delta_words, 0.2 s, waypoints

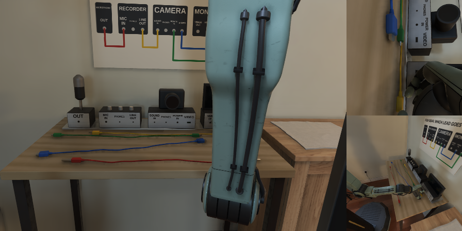R 243 350 927, 50 65 57, -68 -11 73, 17, tips 22 31 128, 23 81 130, 8 52 89, -13 49 80. Base. Camera 1163, 1 30 95, 100 -3 0

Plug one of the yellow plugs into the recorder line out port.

R down 7 tipaway 0 close 1t500500500i500500500m500500500r500500501
